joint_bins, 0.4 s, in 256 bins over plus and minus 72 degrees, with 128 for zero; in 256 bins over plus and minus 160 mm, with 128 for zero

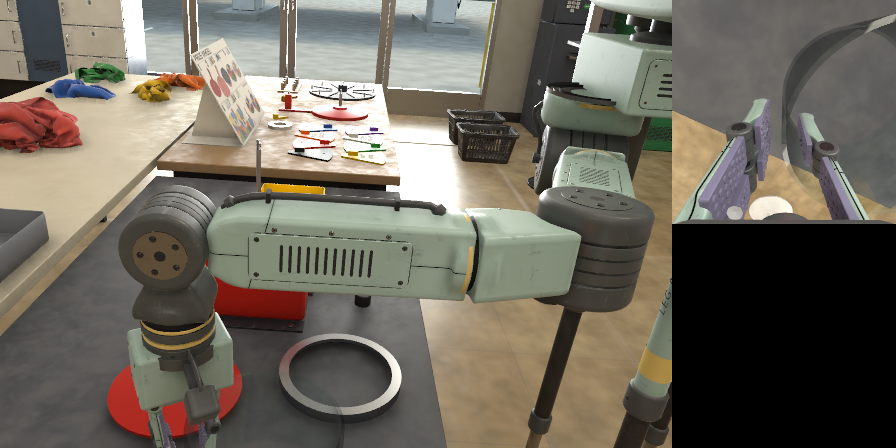R joints -76 94 91 74 -94 -91 63, 707 387 100, 0 0 -100, -87 -49 0, 24. Torso joints 615. Base. Camera 568 794 554, 1 -91 -42, -100 -4 6

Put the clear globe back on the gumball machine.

128 128 128 128 128 128 128 0 128 128 128 128
